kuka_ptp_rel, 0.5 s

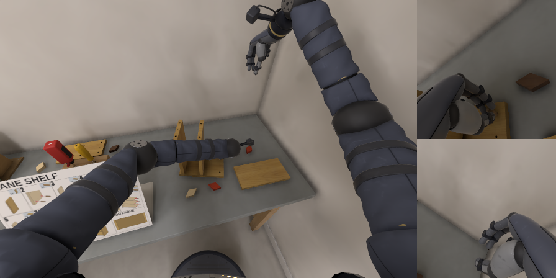R joints 86 22 -45 66 53 -92 16, 697 -168 444, 0 0 -100, 97 25 0, 21, tips 15 29 125, 24 64 125, 6 65 126, -10 40 66, -22 39 60. L joints 68 -2 -100 65 35 -78 102, 587 -61 46, 0 0 -100, -94 -35 0, 0, tips 15 -40 124, 24 -56 125, 6 -53 125, -9 -41 64, -21 -39 58. Torso joints 780. Base. Head 0 47. Camera 130 0 671, 68 0 -73, 0 -100 0

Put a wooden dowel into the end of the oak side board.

R: PTP_REL {A1 0.09, A2 -0.08, A3 0.00, A4 -0.34, A5 0.01, A6 0.08, A7 -0.18}
R: GRIP(21.2)
L: PTP_REL {A1 -2.79, A2 -0.16, A3 3.91, A4 -1.03, A5 -3.72, A6 -0.95, A7 -2.40}
